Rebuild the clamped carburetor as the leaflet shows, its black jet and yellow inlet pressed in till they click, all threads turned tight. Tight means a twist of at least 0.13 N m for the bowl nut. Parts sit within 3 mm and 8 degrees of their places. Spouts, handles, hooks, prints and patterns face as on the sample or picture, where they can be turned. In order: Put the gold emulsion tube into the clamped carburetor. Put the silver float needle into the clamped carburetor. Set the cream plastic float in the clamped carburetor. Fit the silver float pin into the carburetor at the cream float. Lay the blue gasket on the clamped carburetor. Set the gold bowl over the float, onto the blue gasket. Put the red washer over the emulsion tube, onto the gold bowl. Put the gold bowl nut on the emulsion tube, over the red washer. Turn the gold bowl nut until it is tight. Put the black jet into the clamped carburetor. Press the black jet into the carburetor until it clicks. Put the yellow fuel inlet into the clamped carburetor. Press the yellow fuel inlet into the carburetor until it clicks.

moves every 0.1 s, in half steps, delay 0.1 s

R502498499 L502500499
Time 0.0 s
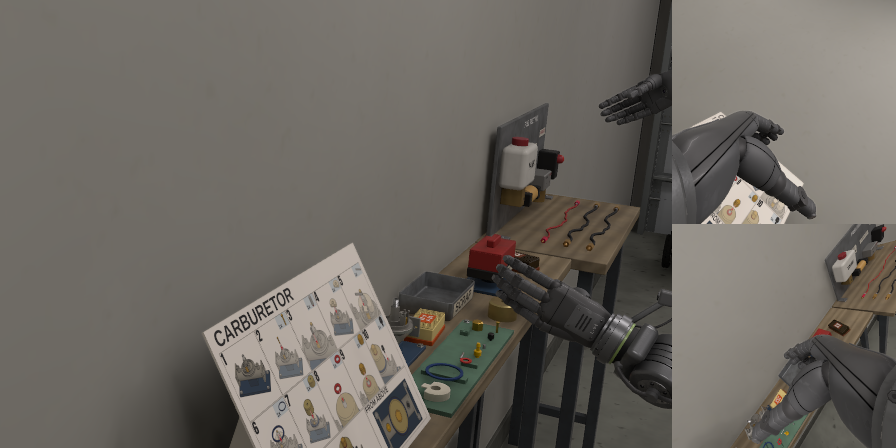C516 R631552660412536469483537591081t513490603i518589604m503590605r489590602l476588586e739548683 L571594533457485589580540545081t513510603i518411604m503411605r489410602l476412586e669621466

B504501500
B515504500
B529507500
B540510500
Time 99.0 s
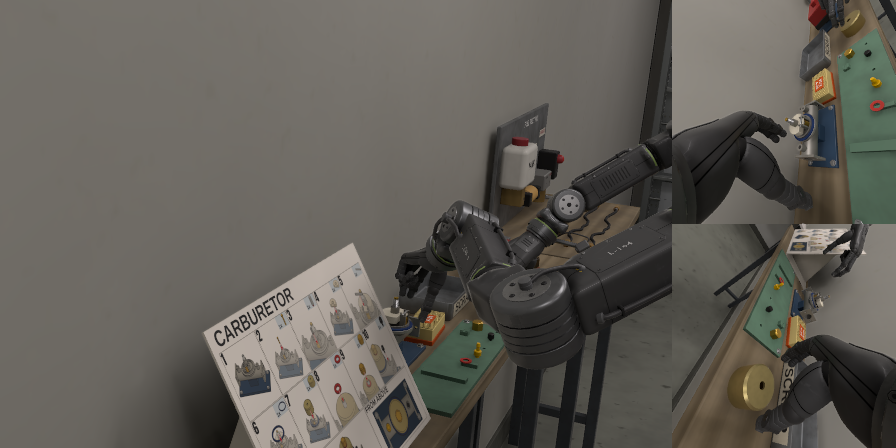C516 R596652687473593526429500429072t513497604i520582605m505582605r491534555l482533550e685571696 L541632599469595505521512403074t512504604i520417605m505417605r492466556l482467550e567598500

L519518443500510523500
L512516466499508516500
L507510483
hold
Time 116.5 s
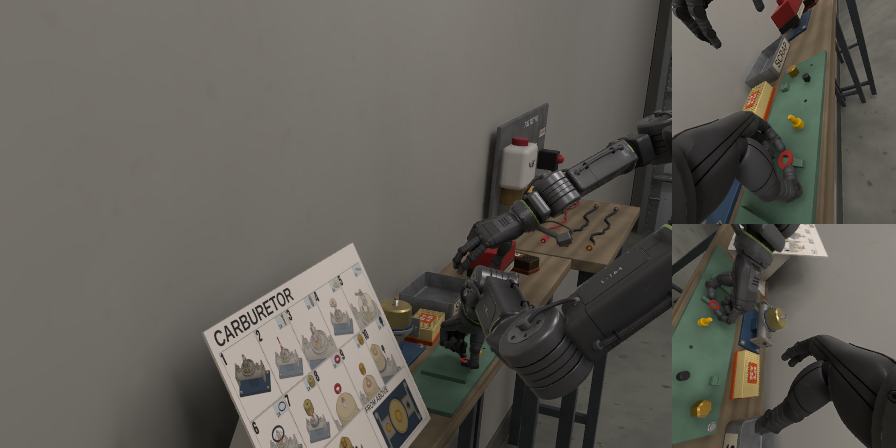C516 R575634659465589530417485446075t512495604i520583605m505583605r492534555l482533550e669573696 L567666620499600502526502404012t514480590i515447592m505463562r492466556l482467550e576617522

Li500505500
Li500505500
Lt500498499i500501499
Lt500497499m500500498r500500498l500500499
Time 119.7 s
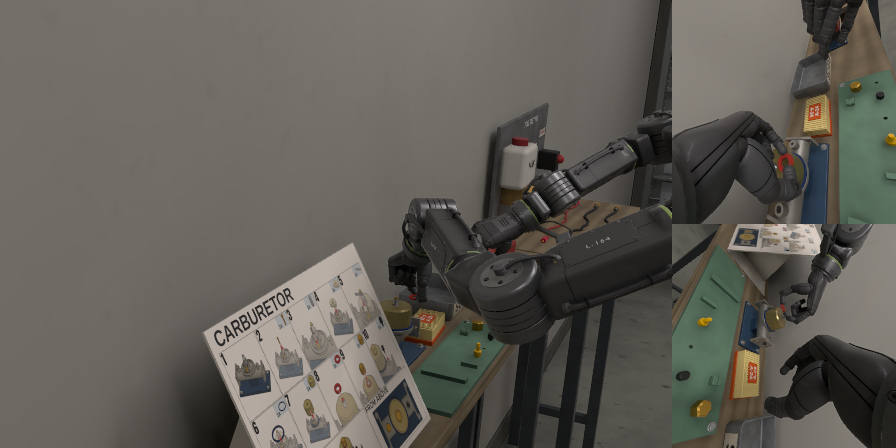C516 R574634659465589530417485446020t513516604i513562605m505537562r492533555l482533550e669573696 L541638626504600503526502403009t514479591i516452592m505463558r492466552l482466546e565601531

L474502503
hold
hold
hold
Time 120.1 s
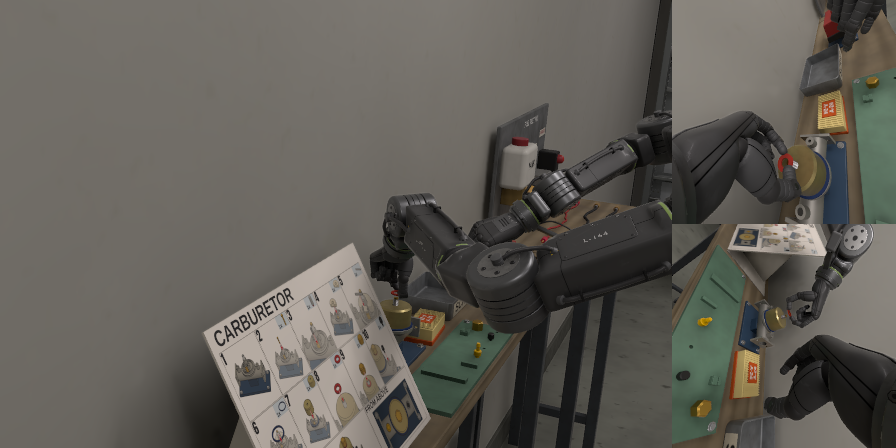C516 R575634659465589530417485446021t513516604i513562605m505537562r492533555l482533550e669573696 L535638628504600503526502403009t513479591i516452592m505463558r492466551l482466546e564600534

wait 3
R501498496
R500498494
hold
hold
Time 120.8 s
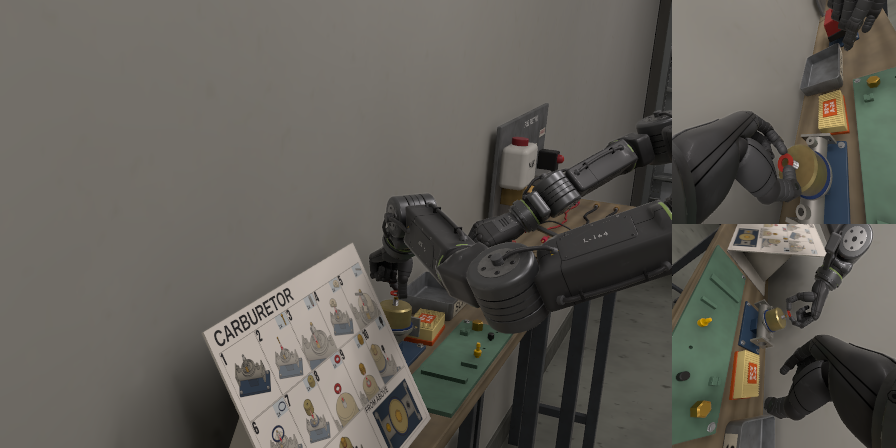C516 R574634659465589530417485446021t513516604i513562605m505537562r492533555l482533550e669573696 L535638628504600503526502403009t513479591i516452592m505463558r492466551l482466546e564600534

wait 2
L501500498
L502502501498500499500
L502504501496500501500e497490512
L504506501493500502500
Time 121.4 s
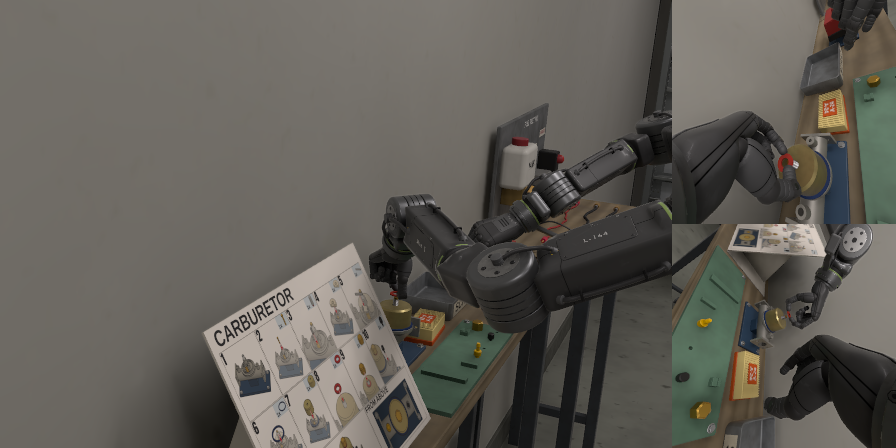C516 R574634659465589530417485446021t513516604i513562605m505537562r492533555l482533550e669573696 L535638628504600502526501403009t513479591i516452592m505463558r492466551l482466546e564600534

L502508501493500502500
L502510501494500500500
L502512501
L502512499
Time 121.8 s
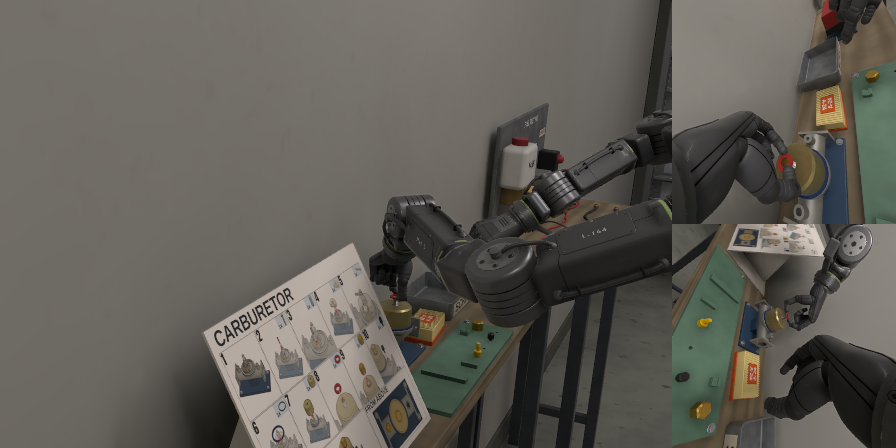C516 R574634659465589530417485446021t513516604i513562605m505537562r492533555l482533550e669573696 L535640628503600498526497403009t513479591i516452592m505463558r492466551l482466546e564598536

L502512499
L501512496
L501510496
Lt501499499i500503499
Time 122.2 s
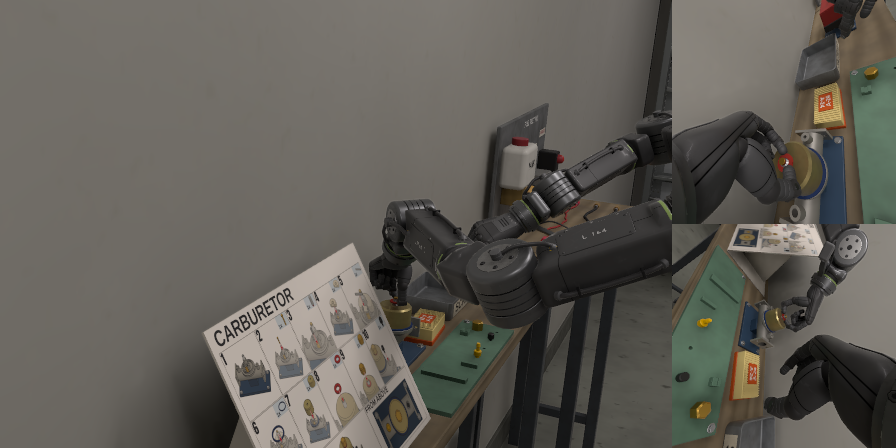C516 R574634659465589530417485446021t513516604i513562605m505537562r492533555l482533550e669573696 L535643628503600498526497403009t513479591i516452592m505463558r492466551l482466546e565599537

hold
hold
L502500499
hold
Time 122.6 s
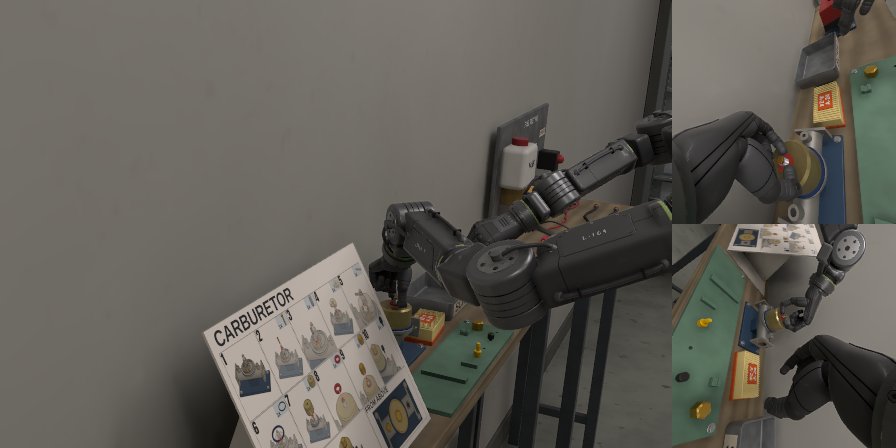C516 R574634659465589530417485446021t513516604i513562605m505537562r492533555l482533550e669573696 L535643628503600498526497403009t514479590i515452592m505463558r492466551l482466546e565599537

hold
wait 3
R504500499499504498500 Li500502499
R505504504495508496500 Lt500499500i500501500
R510510509492514493500 Lt500501500i500499500
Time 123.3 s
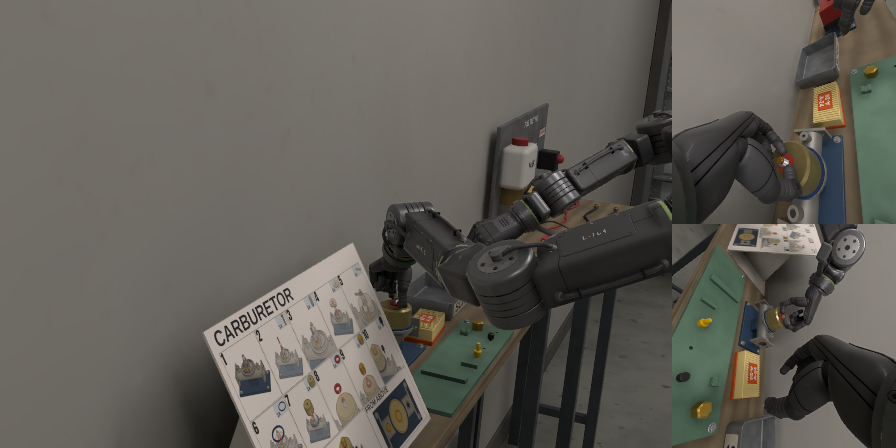C516 R575634659466589530417486447021t513516604i513562605m505537562r492533555l482533550e669573696 L535643629503600498526497403009t514479590i515452592m505463558r492466551l482466546e565599537

R513518512486520492500 Lt500502500i500498500
R516530515483526489500 Lt500503500i500497500
R516540517479532487500 L501498496t499504500i499494500m500500501r500500501l500500501
R514548517477536485500 Lt499505500i498489500m500500503r500500502
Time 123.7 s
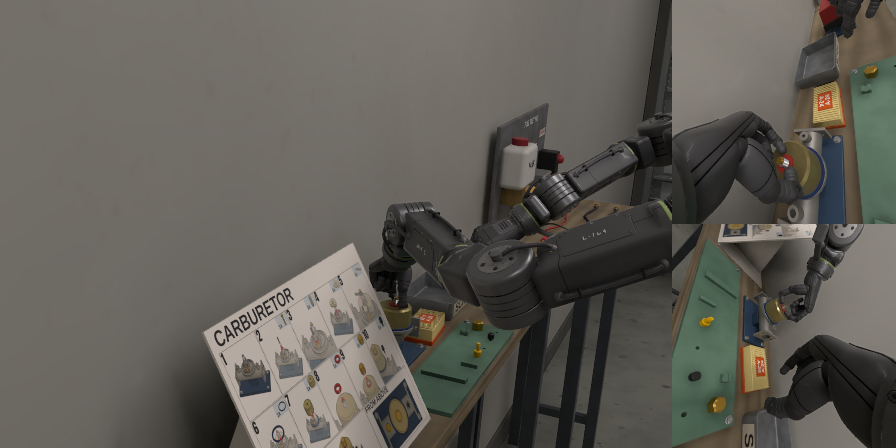C516 R577638661474593526410486458021t513516604i513562605m505537562r492533555l482533550e670574696 L535643629503600498526497403013t514482591i515449592m505463558r492466551l482466546e565599537

R509550511477536485500 L501496496t500502500m500500503l500500501
R505550506477536485500 L501488496t500499500m500500503r500500502l500500501
R503546503477536485500 L501478496499500502500t500497500i500498500l500500501
R501540502477536485500 L504462487500500506500t500497500r500500502l500500501
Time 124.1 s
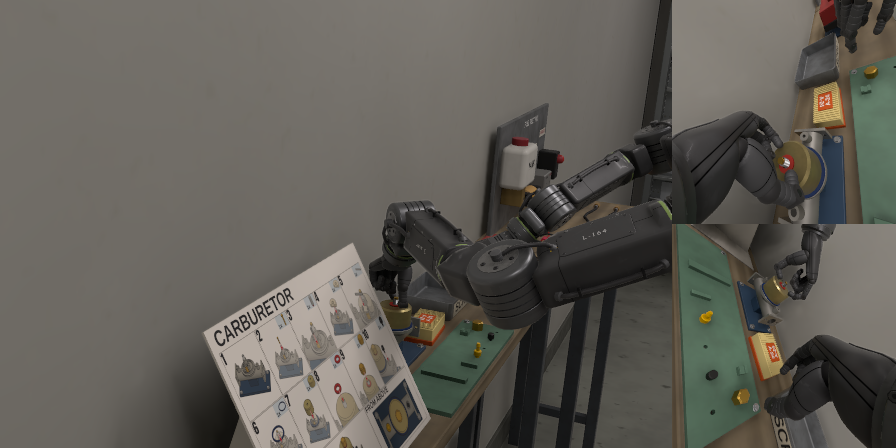C516 R578646663486598517403490479021t513516604i513562605m505537562r492533555l482533550e669578695 L535642628503600498526497403020t514484591i514439592m505463561r492466554l482466548e565599536

R502534501477534485500 L508450471502502513500t500502500i500497500l500500501
R500526500479532487500 L516448444504504522500t498508501i499491500
R500522500481530488500 L522456417504506528500t499513506i499486506l501501502
R501514498486522492500 L530474390505508533500t499514510i499484512r500501500l501501501
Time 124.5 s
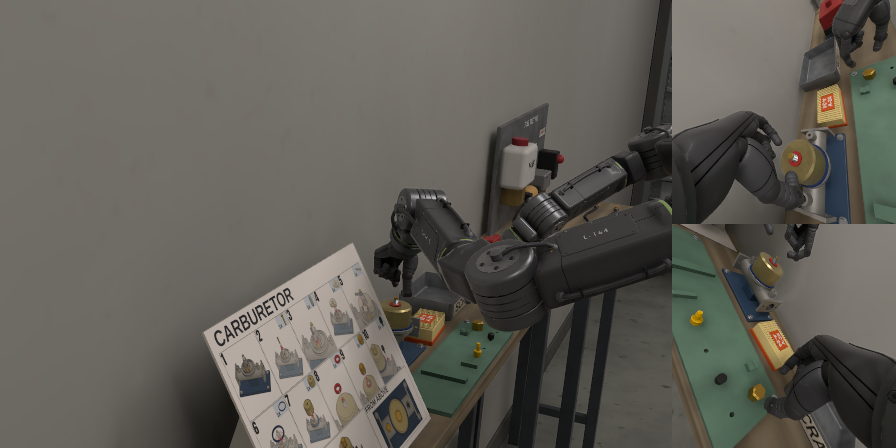C516 R579652664497600506400497499021t513516604i513562605m505537562r492533555l482533550e666581695 L536635623495600499525501403027t513488592i513433592m505463562r492466555l482466549e563598531

R501508498490516493500 L534490372504508537500t500514512i500487512
R501504498 L538502365504510537500t502509507i500494506
L537508369504510537500t500504503i500499502
L533510387504510535500t500501500
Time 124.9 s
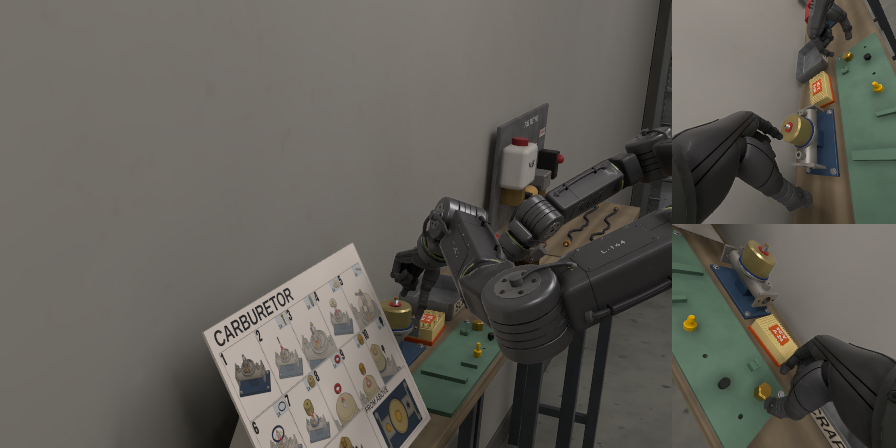C516 R579654664501600500400501508021t513516604i513562605m505537562r492533555l482533550e664582694 L540633603474597503520508402050t514503604i512417605m505463562r492467555l482467550e565599509

L528510406505508533500t499501500
L522508433503506526500
L515506456501504519500
hold
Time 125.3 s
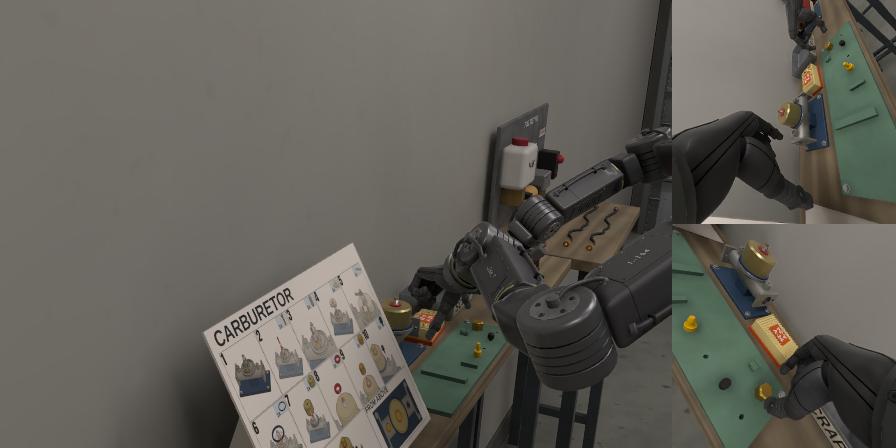C516 R579654663501600500400501508021t513516604i513562605m505537562r492533555l482533550e664582694 L544634588457590507513514402051t513504604i512417606m505463562r492467555l482467550e573598488

hold
hold
L503500497
hold
hold
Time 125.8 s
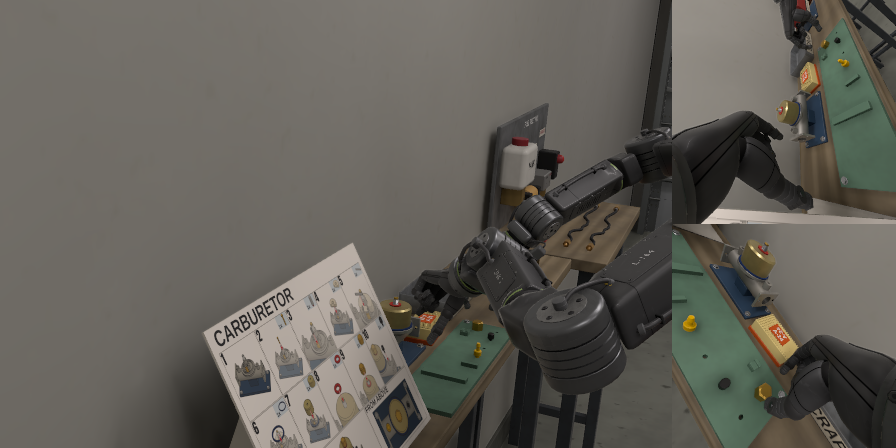C516 R579654664501600500400501508021t513516604i513562605m505537562r492533555l482533550e664582694 L544635587455589507513514402052t513504604i512417606m505463562r492467555l482467550e574598487

R502506499
R502514499499500502500
R502526499
R502536499
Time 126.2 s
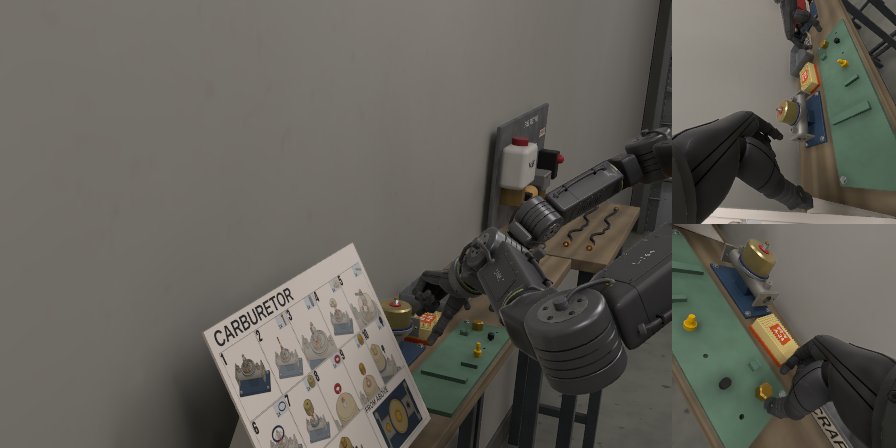C516 R579655664500600500400500508021t513516604i513562605m505537562r492533555l482533550e664583694 L544635587455589507513514402052t513504604i512417606m505463562r492467555l482467550e574598487

R501538498e487514494
R502536499
R502526501
R502516499
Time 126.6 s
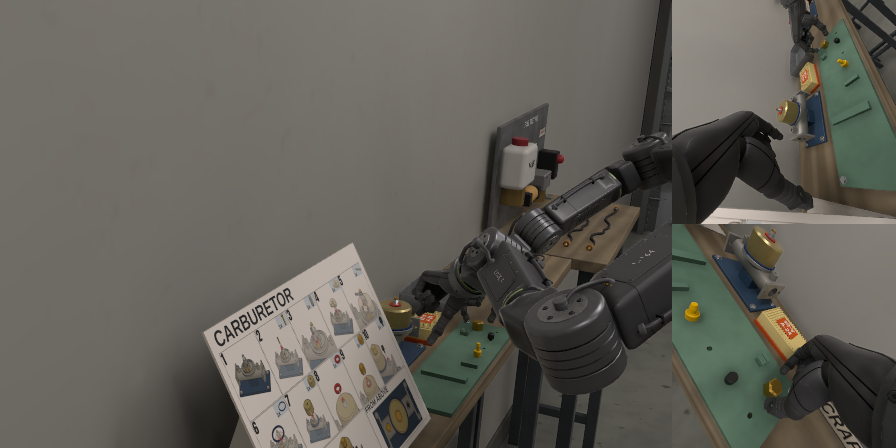C516 R579662664500600500400500508021t513516604i513562605m505537562r492533555l482533550e663585693 L544635587455589507513514402052t513504604i512417606m505463562r492467555l482467550e574598487

hold
hold
hold
Rt500502500i500497500
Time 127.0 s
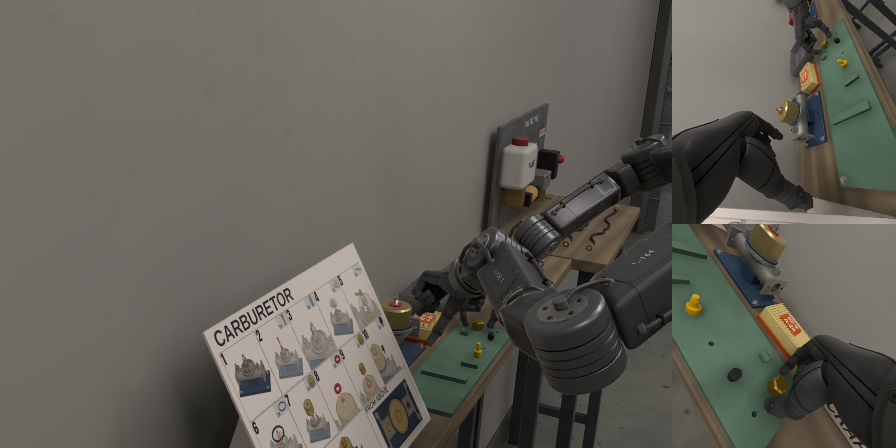C516 R579663664500600500400500508021t513516604i513562605m505537562r492533555l482533550e662586693 L544635587455589507513514402052t513504604i512417606m505463562r492467555l482467550e574598487

Rt500505500i500495500
Ri500495500
Rt500505500i500495500
Rt500504500i500495500
Rt500504500i500495500
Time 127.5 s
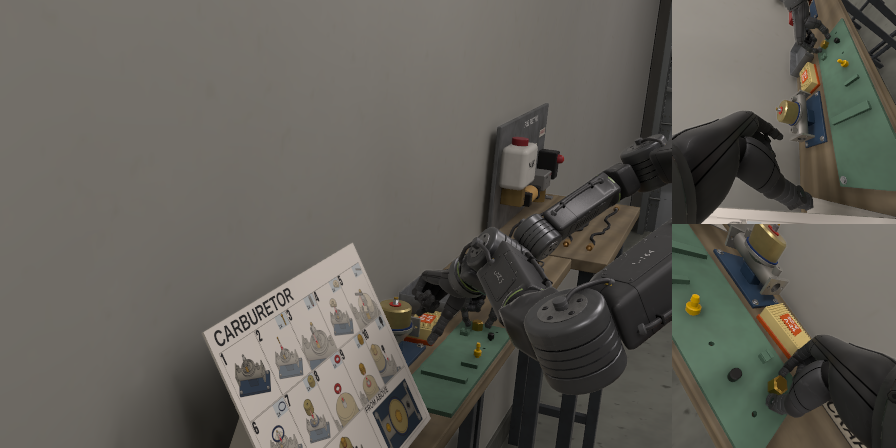C516 R579663664500600500400500508014t513520605i513557606m505537562r492533555l482533550e662586693 L544635587455589507513514402052t513504604i512417606m505463562r492467555l482467550e574598487

Rt500504500i500494500
Rt500504500i500494500
Rt500503499i500496499
Rt500508498i501492497m500500499r500501499l500500498
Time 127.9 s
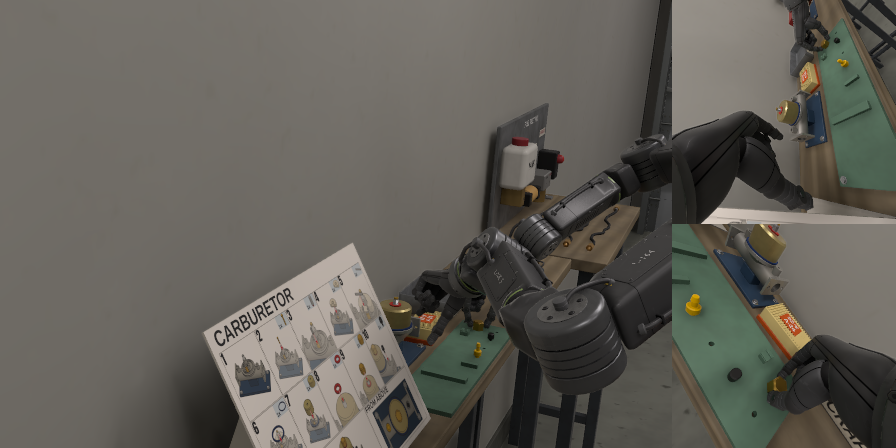C516 R579663664500600500400500508009t513523605i513553606m505537562r492533555l482533550e662586693 L544635587455589507513514402052t513504604i512417606m505463562r492467555l482467550e574598487

Rt501514496i502487495m500500497r500500497
Rl501500498
Rt501516495i502487495m500500497r500500498l501500498
Rm500500497r500500498
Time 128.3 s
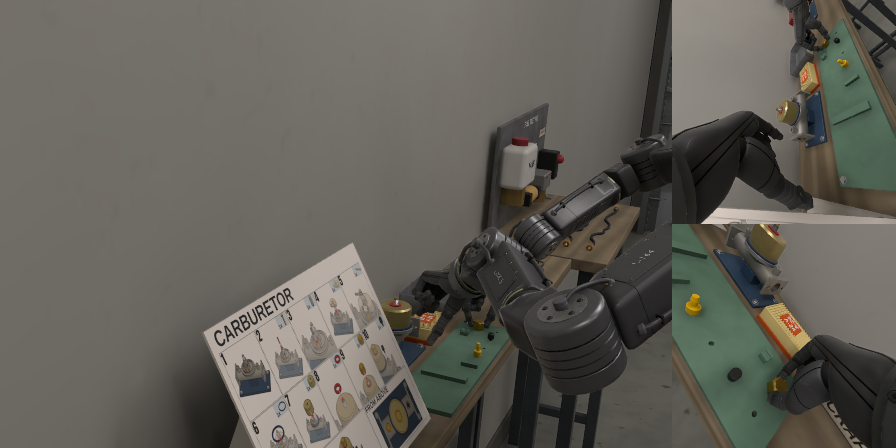C516 R579663664500600500400500508008t513524605i513551605m505537559r492533553l482533548e662586693 L544635587455589507513514402052t513504604i512417606m505463562r492467555l482467550e574598487

Rt501515496r500500498l500500498
Rm500500497r500500498l500500498
hold
Rm500500498r500500498l500501498
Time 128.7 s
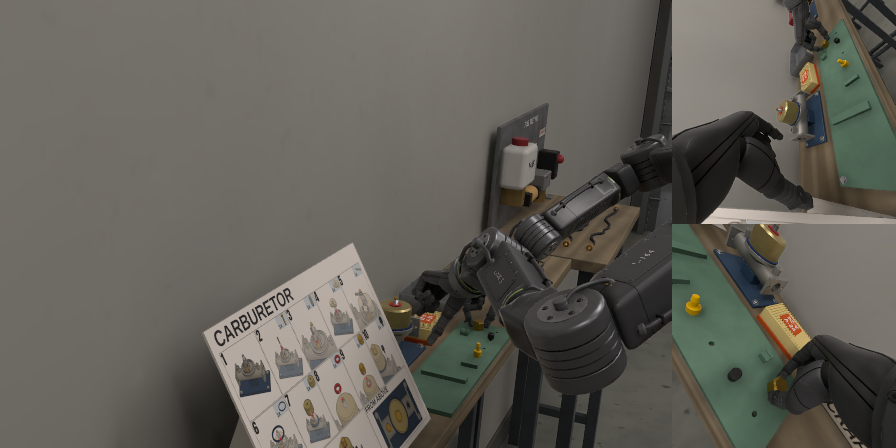C516 R579663664500600500400500508008t512524605i513551605m505538556r492533550l482533546e662586693 L544635587455589507513514402052t513504604i512417606m505463562r492467555l482467550e574598487

Rm500500498
Li501500500m500500501
Rm500500498r499501499l500501499 Lt500502500i502498499m499499510
Lt500504500i505496499m498489529
Lt500505499i506494499m499463539
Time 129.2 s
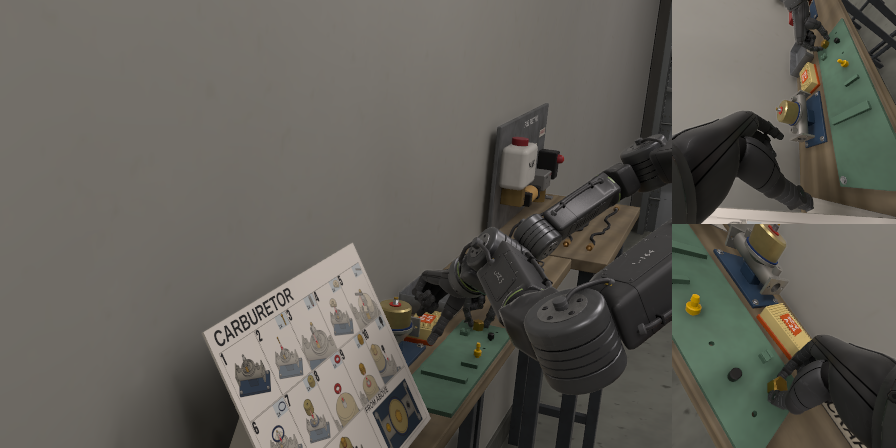C516 R579663664500600500400500508008t512524605i513552605m505538553r491534548l482534544e662586693 L544635587455589507513514402055t512507604i515415605m505462576r492467555l482467550e574598487

Lt500504499m501452530
Rr500501499l500501499 Lm502460512
Lm501479501
Li501500500
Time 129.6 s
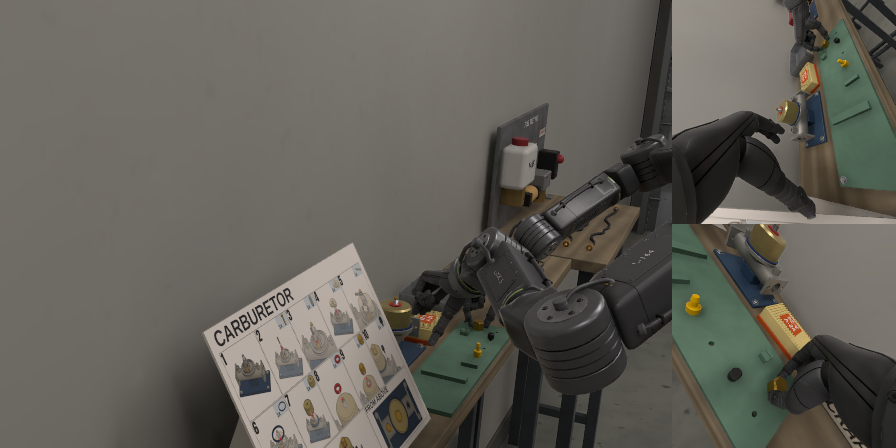C516 R579663664500600500400500508008t512524605i513552605m505538553r491535547l482535543e662586693 L544635587455589507513514402081t512510603i519411604m505415606r492467555l482467550e574598487

hold
Lt500495501i500507501m500507500
R501494498500498500500 Lt500489501i500513501m500513500
R499480498500494500500 Lt500487501i500513500m500512500
R497458495500488500500 Lt500487500i500511500m500512500
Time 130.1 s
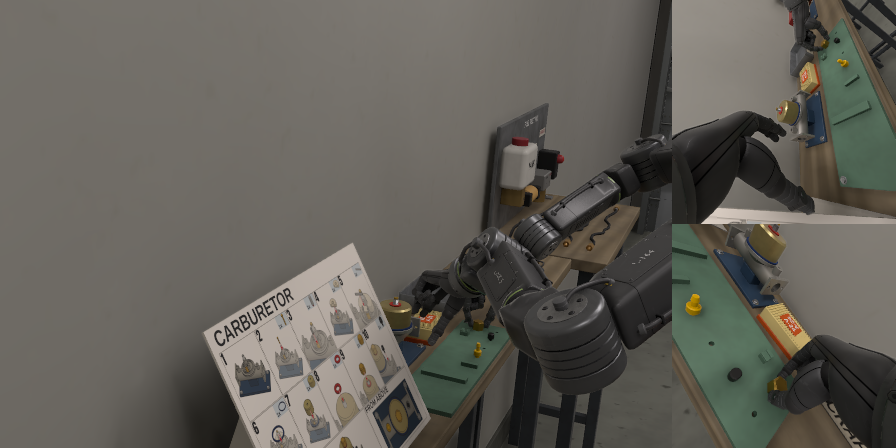C516 R579663664500600500400500508008t512524605i513552605m505538553r491535547l482536543e662586693 L544635587455589507513514402074t513505604i520419606m505418605r492467555l482467550e574598487

R487434488499478502500 Lt500488500i500511500m500512500
R474414476500470500500 Lt500487500i500512500m500512500
R456406460500462500500 Lt500488500i500511500m500512500
R435410443500458500500 Lt500498500i500501500m500501500
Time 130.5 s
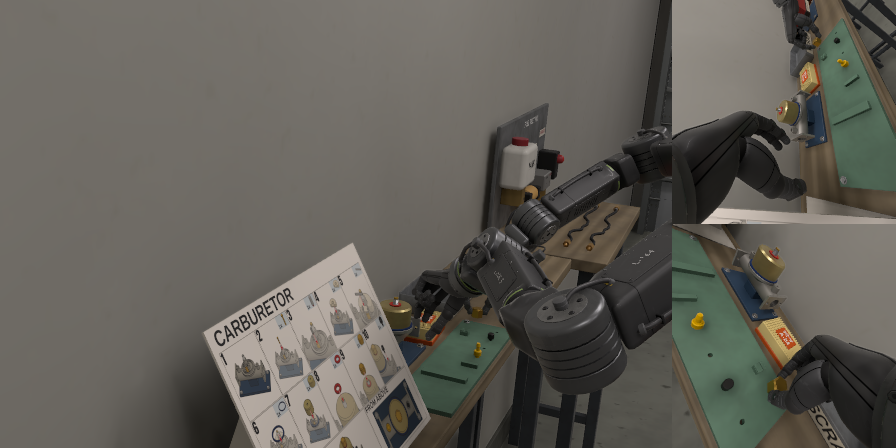C516 R576652661500600500400500495008t512524605i513552605m505538553r491535547l482536543e660579694 L544635587455589507513514402039t512487605i520436605m505435605r492467555l482467550e574598487

R419420428500454500500e408458479 Lt500497500i500501500m500501500r500499498l500500499
R405434418500454500500e394460469 Lt500498500i500503500m500503500r500499500l500500501
R398444414499454502500 Lt500496500r500500501l500500501
R395452411499454502500 Li500502500m500501500r500500501l500500501
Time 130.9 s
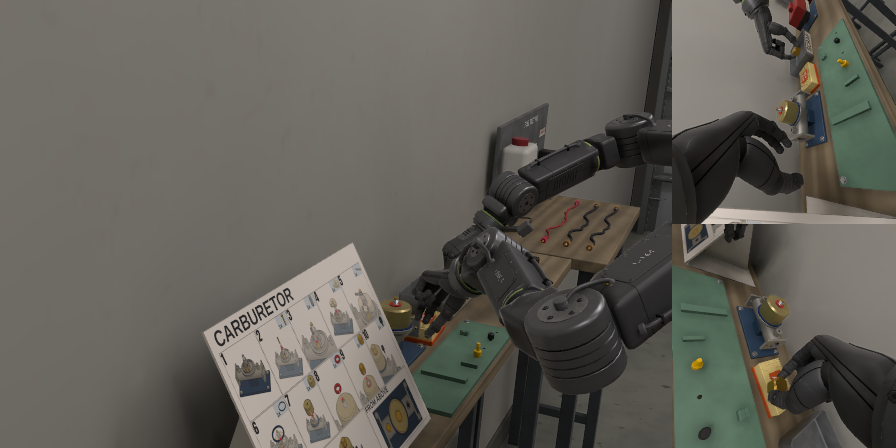C516 R564641652501600500404500473008t512524605i513552605m505538553r491535547l482536543e649574692 L544635587455589507513514402032t512483605i520439606m505438605r492466554l482467549e574598487

R397456411499454502500 Lt500495499i500502499m500501499r500500498l500500498
R401462412499454502500 Lt500498500i500501500m500501500r499500500l500500499
R411470420499456502500 Li500499500r500500501
R426482432499458502500 Lt500501500i500499500r500500501l500500501
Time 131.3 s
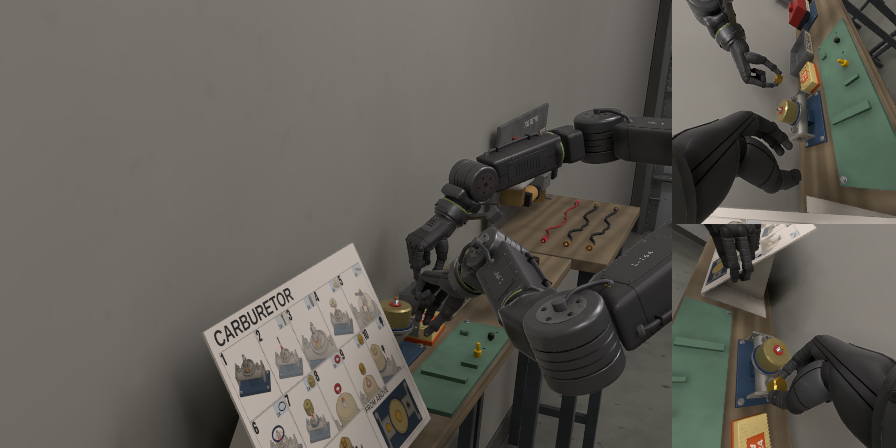C516 R545633636501600500416501446008t512524605i513552605m505538553r491535547l482536543e627572679 L544635587455589507513514402025t513479604i520442605m505441605r491466555l482467549e574598487

R446494449499466502500
R468502468499474502500
R484506483499484502500
hold
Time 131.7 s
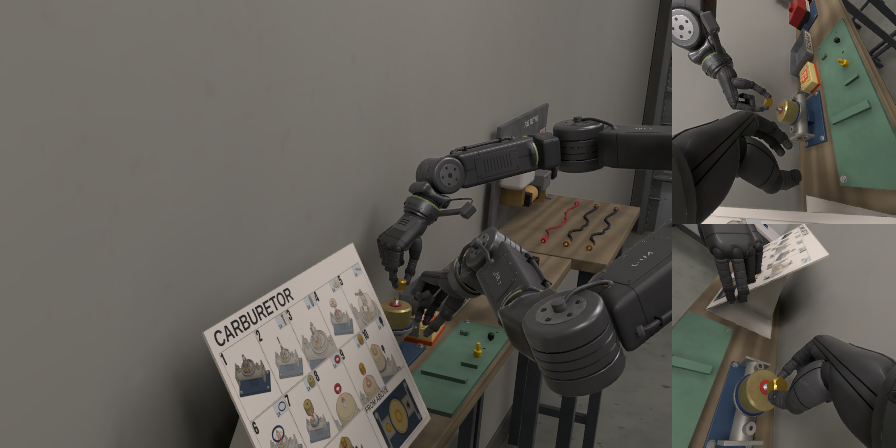C516 R535632628501600500427500431008t512524605i513552605m505538553r491535547l482536543e619576670 L544635587455589507513514402026t512480604i520441605m505441605r492466555l482467550e574598487

R501502498499496502500
hold
hold
L502498501
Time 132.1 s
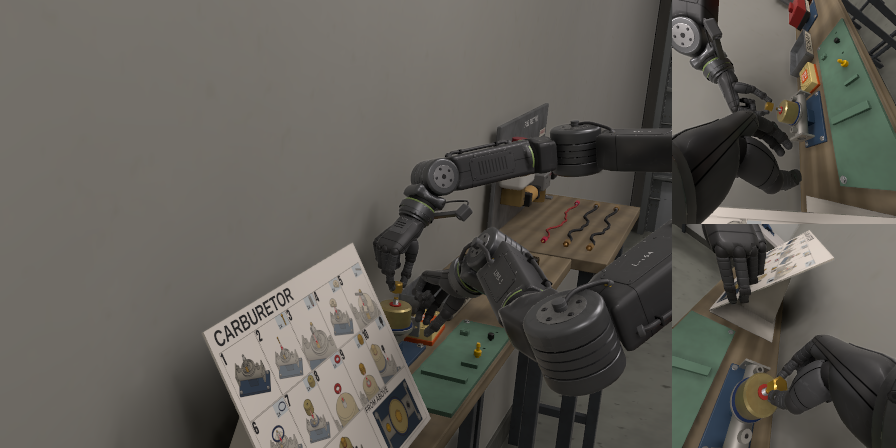C516 R535633627500600499429499429008t512524605i513552605m505538553r491535547l482536543e619577670 L544635587455589507513514402026t512480604i520441605m505441605r492466555l482467550e574598487

hold
hold
R505498504
L503498503
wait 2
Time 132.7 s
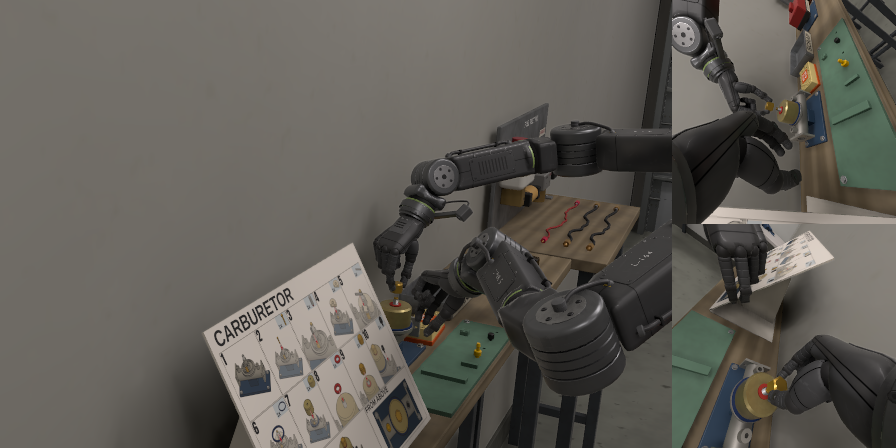C516 R535633628500600499429499429008t512524605i513552605m505538553r491535547l482536543e619577670 L544635587455589507513514402026t512480604i520441605m505441605r492466555l482467550e574598487

R504498501
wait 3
R502500499502500499500
R502504499
R503506497504500499500
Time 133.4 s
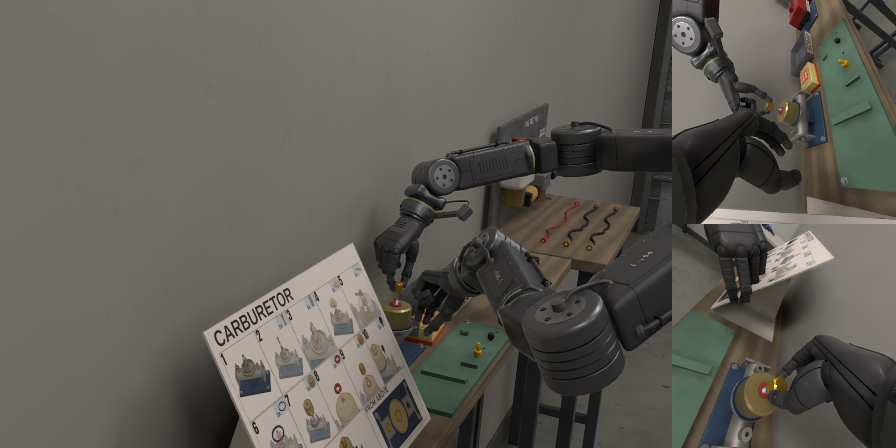C516 R535633628500600500429500429008t512524605i513552605m505538553r491535547l482536543e619577670 L544635587455589507513514402026t512480604i520441605m505441605r492466555l482467550e574598487

R503508497
R503508497
R502510499
R502510499e497498495
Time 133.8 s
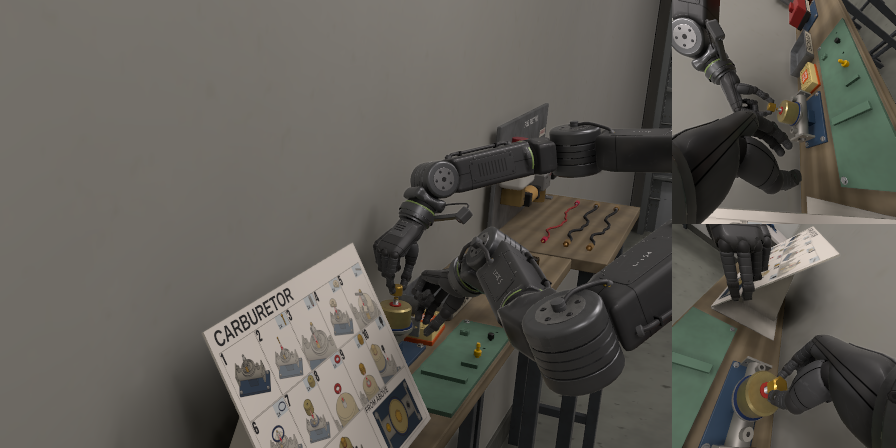C516 R535635627500600502429501429008t512524605i513552605m505538553r491535547l482536543e618577669 L544635587455589507513514402026t512480604i520441605m505441605r492466555l482467550e574598487

R504512499e495500494
R504510501e495504494
R504510501
Rt502515496i502487496r500501500
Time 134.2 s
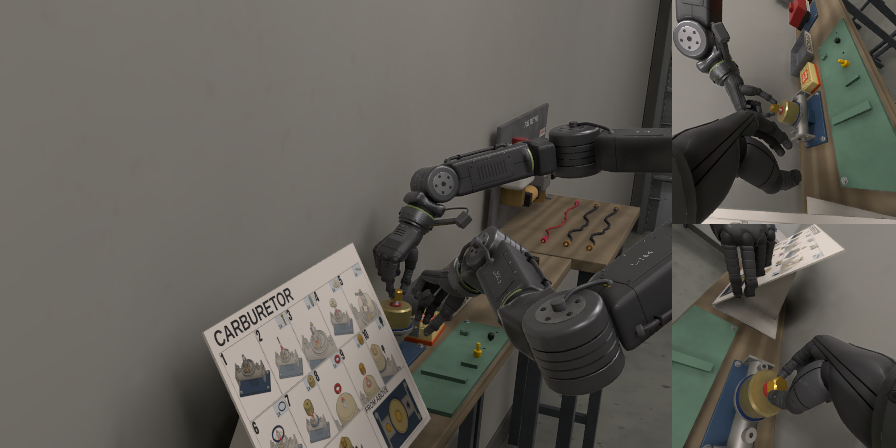C516 R535637627501600502429501429008t512524605i513552605m505538553r491535547l482536543e618577669 L544635587455589507513514402026t512480604i520441605m505441605r492466555l482467550e574598487

R502504501
hold
hold
hold
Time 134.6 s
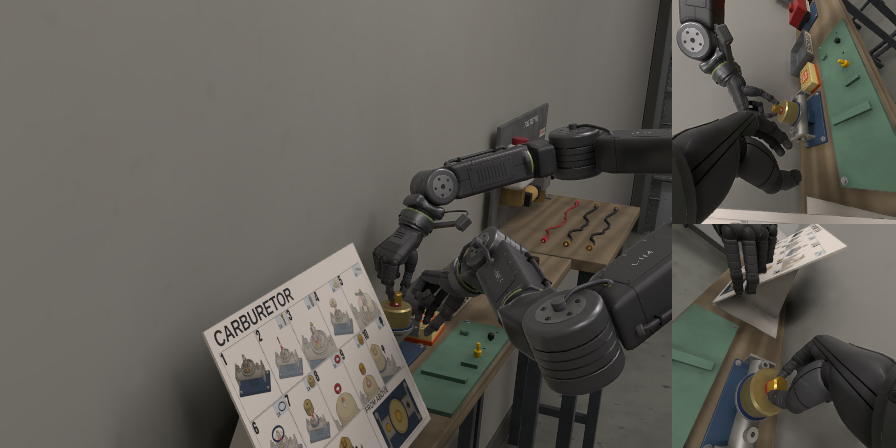C516 R535637627500600502429501429007t513525605i513552606m505538553r492536547l482536543e618578669 L544635587455589507513514402026t512480604i520441605m505441605r492466555l482467550e574598487

hold
R504500501500504500500
R503500503498506499500
R503500503498508499500
R503500503498512501500
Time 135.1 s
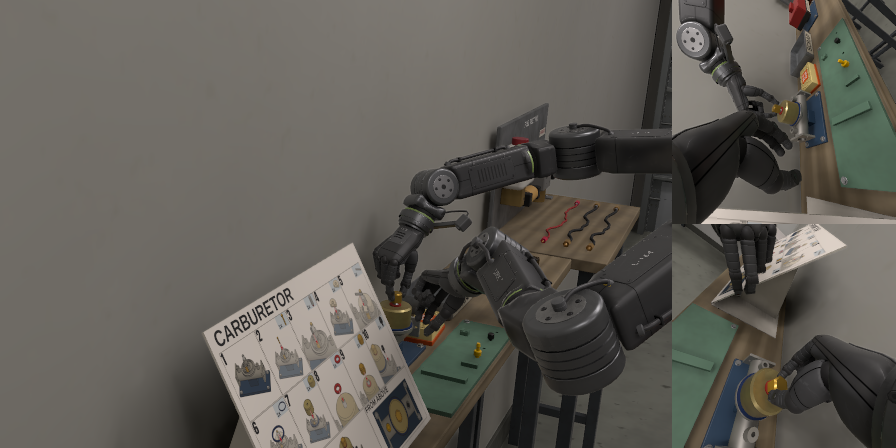C516 R535637627501600501428501431007t513525605i513552606m505538553r492536547l482536543e618578669 L544635587455589507513514402026t512480604i520441605m505441605r492466555l482467550e574598487

R503500503499532502500
R503500503500556500500
R505502504501582498500
R506502502500598500500
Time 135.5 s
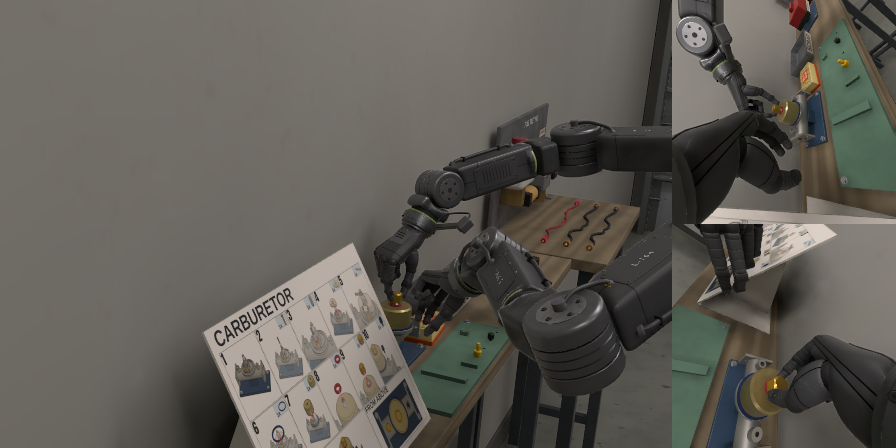C516 R535637628501600501415501447007t513526605i513553606m505538553r492536547l482536543e619574671 L544635587455589507513514402026t512480604i520441605m505441605r492466555l482467550e574598487

R504502501499610502500
R504500501499616502500t501512496i503484495e475492472
R503500503499620502500
R503500503501620502500
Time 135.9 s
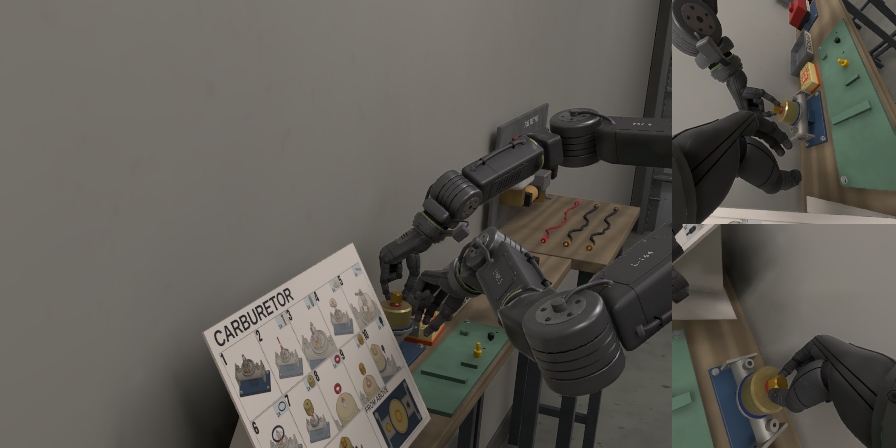C516 R535638628502600500400502505006t513527604i513554606m505538553r492536547l482536543e616571668 L544635587455589507513514402026t512480604i520441605m505441605r492466555l482467550e574598487

R504500501501620502500e453510432
R504502499502620501500e444488413
R504502501502612501500e446472407
R506502502502596501500t500510497i501487496e449466406
